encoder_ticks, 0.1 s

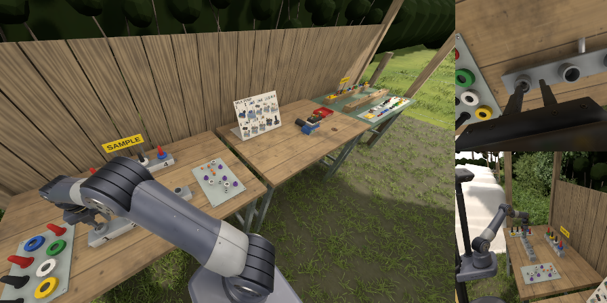R joints -40 58 52 0 71 40, 516 389 956, 0 0 -100, 1 -100 0, 36. Torso joints 546. Base. Camera 11 110 1578, 62 -41 -67, -55 -84 0
1587,2705,2636,2047,2852,2502,36,546,0,0,2048

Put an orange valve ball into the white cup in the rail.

1622,2674,2684,2046,2836,2445,36,546,0,0,2048
